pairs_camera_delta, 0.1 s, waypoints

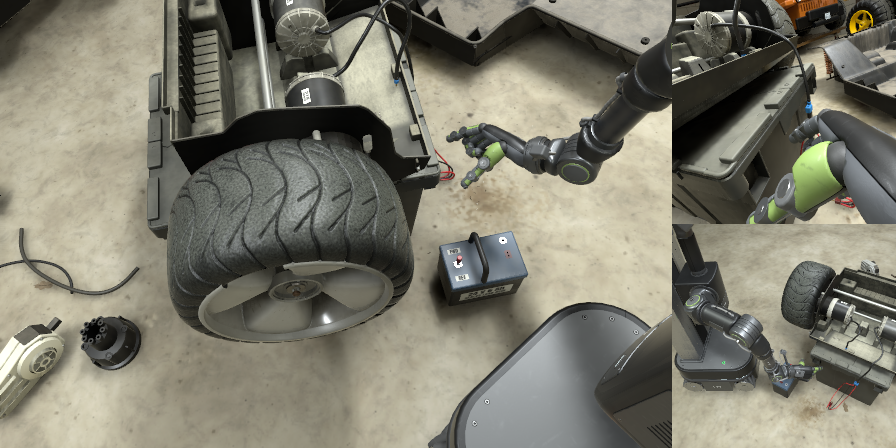R 231 -123 992, -77 44 45, -21 -85 48, 60, tips 16 -2 114, 17 99 109, 6 50 73, -12 46 63, -26 44 58. Camera 1119, -10 -47 -88

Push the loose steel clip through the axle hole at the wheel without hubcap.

position x=-10 y=-17 z=-28 rotation rx=+1.4 ry=+6.2 rz=-4.2 grip=-6 thumb thumb_x=+1 thumb_y=+5 thumb_z=+0 index index_x=+0 index_y=-3 index_z=+2 middle middle_x=+0 middle_y=+0 middle_z=-2 ring ring_x=+0 ring_y=+0 ring_z=+0 little little_x=+0 little_y=+0 little_z=+0
